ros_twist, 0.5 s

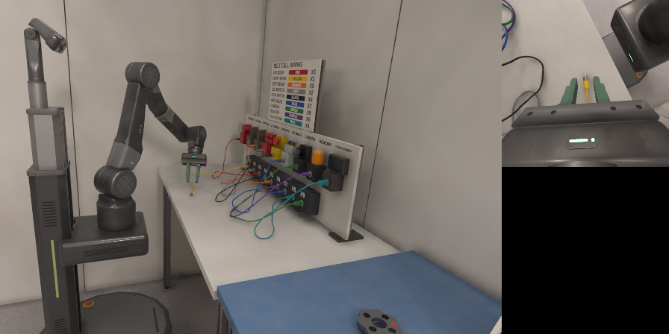R 380 79 892, -19 -47 -86, -93 37 0, 30. Base. Camera 71 -1287 1328, 39 89 -25, 92 -38 7

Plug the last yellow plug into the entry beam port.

twist: {linear: {x: 0.003, y: 0.002, z: -0.088}, angular: {x: 0.02, y: -0.02, z: 0.00}}
gripper: {position: 0.030}
cmd_vel: {linear: {x: 0.000, y: 0.000}, angular: {z: 0.000}}
